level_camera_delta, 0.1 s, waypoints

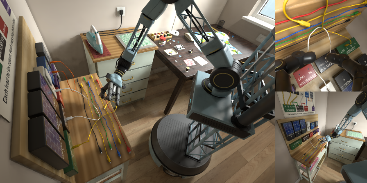R -147 683 523, -44 47 -77, 54 -54 -64, 22, tips 0 -23 158, 30 124 158, 0 22 160, -30 125 157. Base. Camera 1519, 8 75 66, 99 -10 0

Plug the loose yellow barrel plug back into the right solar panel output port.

R507516506522493511499t500499500i500501499m500500500r500500500 B500500500
